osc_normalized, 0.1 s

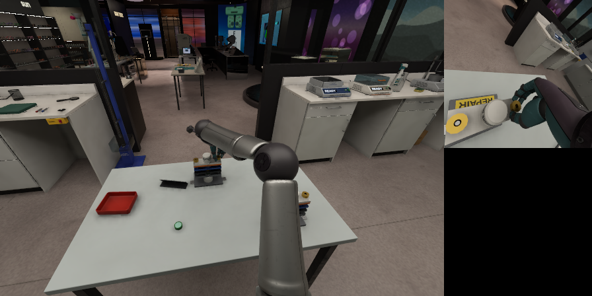R 726 -36 155, 0 -1 -100, 69 -73 1, 22, tips 15 28 125, 24 64 126, 6 65 126, -10 40 66, -22 39 59. Base. Camera 30 131 672, 81 -22 -54, -26 -97 0

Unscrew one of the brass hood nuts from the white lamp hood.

[-0.002, 0.000, -0.003, 0.002, 0.002, 0.252, 0.91, 0.005, 0.051, -0.015, -0.005, -0.022, -0.008, 0.000, -0.025, -0.010, 0.000, 0.000, -0.010, 0.005, 0.000, -0.013, 0.000, 0.000, 0.000]
